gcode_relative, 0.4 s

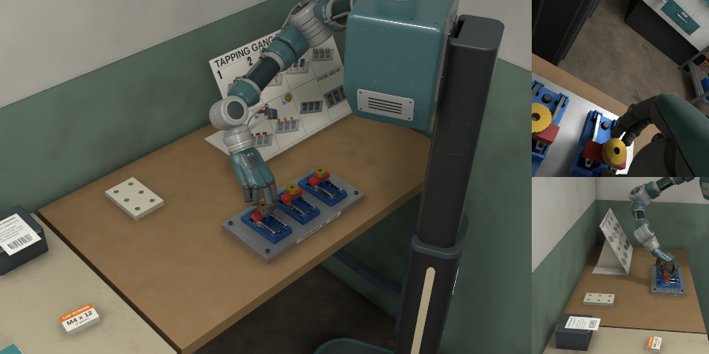R 307 22 82, -3 4 -100, -81 58 5, 35, tips 15 22 125, 24 72 126, 6 72 125, -10 41 65, -22 40 58. Base. Camera -168 1181 1159, 29 -73 -62, -93 -37 0

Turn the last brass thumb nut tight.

G91 G1 X-1.3 Y2.4 Z-0.7 A-0.2 B-0.3 C49.4 S34.2
M100 (ring) 0.0 -1.0 0.5
M100 (little) 0.5 -1.1 1.4
